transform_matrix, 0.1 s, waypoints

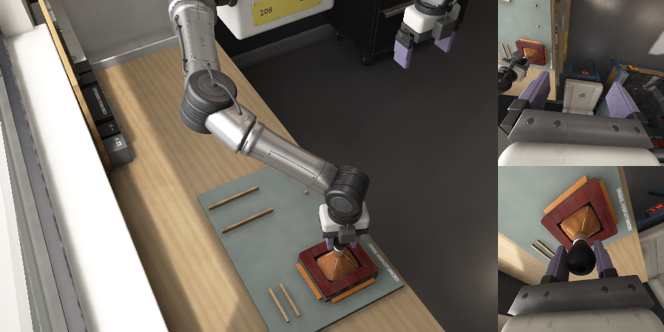R 651 -180 142, 0 0 -100, 38 93 0, 42. L 497 92 443, 0 0 -100, 0 100 0, 94. Camera 1130 -570 1096, -61 24 -75, 44 90 -7
right matrix: -0.927 0.375 0.001 0.651 0.375 0.927 0.001 -0.180 -0.001 0.001 -1.000 0.142; gripper: 0.042
left matrix: -1.000 0.000 0.000 0.497 0.000 1.000 0.000 0.092 0.000 0.000 -1.000 0.443; gripper: 0.094

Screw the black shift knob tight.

right matrix: -0.843 0.538 0.001 0.651 0.538 0.843 0.001 -0.181 -0.001 0.002 -1.000 0.143; gripper: 0.035
